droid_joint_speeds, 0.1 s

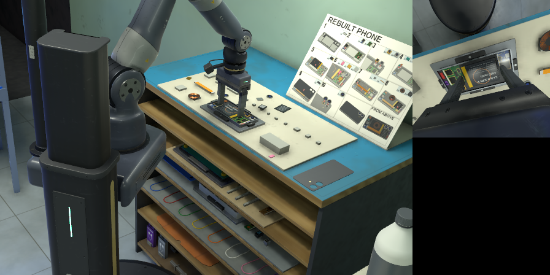R joints 35 36 101 0 43 0, 385 -229 38, 0 0 -100, 57 82 0, 85. Torso joints 512. Base. Camera -1205 -588 879, 83 23 -51, 29 -95 6

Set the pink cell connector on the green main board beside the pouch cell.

[0.21, -0.18, 0.00, 0.00, 0.18, -0.21, 0.57, 0.000, 0.000, 0.000, 0.00]
